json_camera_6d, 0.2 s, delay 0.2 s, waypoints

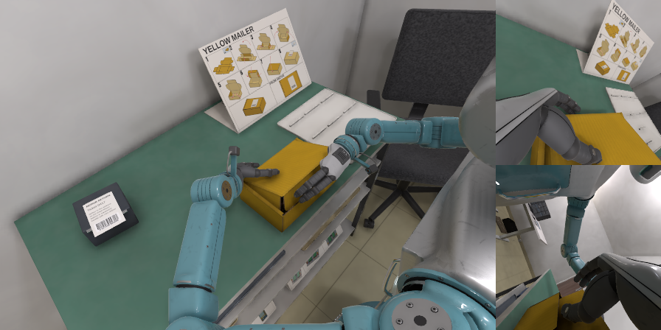R 134 68 691, -67 67 31, -33 10 -94, 46, tips 16 16 124, 21 76 125, 4 77 125. L 43 13 783, 86 -8 50, 51 13 -85, 76, tips 17 -1 125, 21 -92 125, 5 -93 125. Base. Camera 1471, -6 -68 -73
{"right": {"position": [0.134, 0.068, 0.691], "rotation": [0.660, 0.734, -0.159, -0.334, 0.097, -0.938], "gripper": 0.046, "thumb": [0.016, 0.016, 0.124], "index": [0.021, 0.076, 0.125], "middle": [0.004, 0.077, 0.125]}, "left": {"position": [0.043, 0.013, 0.783], "rotation": [0.000, -0.988, -0.153, 0.507, 0.132, -0.852], "gripper": 0.076, "thumb": [0.017, -0.001, 0.125], "index": [0.021, -0.092, 0.125], "middle": [0.005, -0.093, 0.125]}, "base": [0.000, 0.000, 0.000]}

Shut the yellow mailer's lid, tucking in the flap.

{"right": {"position": [0.135, 0.069, 0.689], "rotation": [0.659, 0.736, -0.157, -0.333, 0.098, -0.938], "gripper": 0.049, "thumb": [0.012, 0.012, 0.125], "index": [0.021, 0.077, 0.125], "middle": [0.004, 0.077, 0.125]}, "left": {"position": [0.044, 0.016, 0.784], "rotation": [0.006, -0.987, -0.158, 0.512, 0.139, -0.848], "gripper": 0.076, "thumb": [0.015, -0.001, 0.124], "index": [0.021, -0.092, 0.125], "middle": [0.004, -0.091, 0.125]}, "base": [0.000, 0.000, 0.000]}
